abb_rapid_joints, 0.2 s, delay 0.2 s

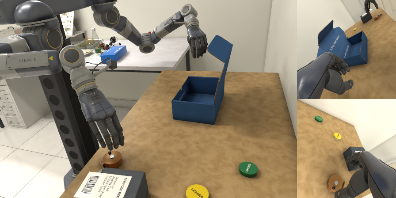R joints 91 87 -100 129 44 -73 80, 386 -360 864, 3 0 -100, 83 -56 2, 84, tips 15 -2 125, 21 96 125, 4 96 125, -13 97 121, -27 97 106. L joints 61 53 -49 86 89 -90 -54, 497 258 896, 11 -24 -97, -42 87 -26, 23, tips 15 -28 124, 21 -66 126, 4 -66 126, -12 -66 121, -28 -68 109. Torso joints 486. Base. Camera 729 -799 1246, -38 80 -46, 92 37 -12
T_ROB_R: MoveAbsJ [91.5,87.5,-99.8,128.9,44.1,-73.2,80.1], vmax, fine, tool0;
T_ROB_R: g_MoveTo 83.7;
T_ROB_R: Set_thumb [15.4,-2.5,124.6];
T_ROB_R: Set_index [21.5,96.1,125.2];
T_ROB_R: Set_middle [3.9,96.4,125.2];
T_ROB_R: Set_ring [-12.6,97.0,121.4];
T_ROB_R: Set_little [-27.5,96.6,106.3];
T_ROB_L: MoveAbsJ [60.7,52.5,-49.4,85.6,89.2,-90.3,-53.9], vmax, fine, tool0;
T_ROB_L: g_MoveTo 22.9;
T_ROB_L: Set_thumb [14.8,-28.0,124.3];
T_ROB_L: Set_index [20.7,-65.9,125.7];
T_ROB_L: Set_middle [4.0,-65.8,125.6];
T_ROB_L: Set_ring [-12.4,-66.3,121.2];
T_ROB_L: Set_little [-27.5,-68.3,109.1];
Set_torso [486.0];
Set_base [0.0,0.0,0.0];

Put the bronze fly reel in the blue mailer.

T_ROB_R: MoveAbsJ [91.7,87.5,-100.1,129.1,44.8,-74.4,79.9], vmax, fine, tool0;
T_ROB_R: Set_thumb [15.4,-2.4,124.6];
T_ROB_R: Set_index [21.4,96.2,125.2];
T_ROB_R: Set_middle [3.9,96.7,125.4];
T_ROB_R: Set_ring [-12.5,97.2,121.2];
T_ROB_R: Set_little [-27.6,97.5,106.2];
T_ROB_L: MoveAbsJ [60.7,52.6,-49.3,85.7,89.3,-90.4,-53.7], vmax, fine, tool0;
T_ROB_L: Set_thumb [14.9,-28.4,124.3];
T_ROB_L: Set_middle [4.1,-65.2,125.6];
T_ROB_L: Set_little [-27.6,-68.5,109.1];
Set_torso [485.0];
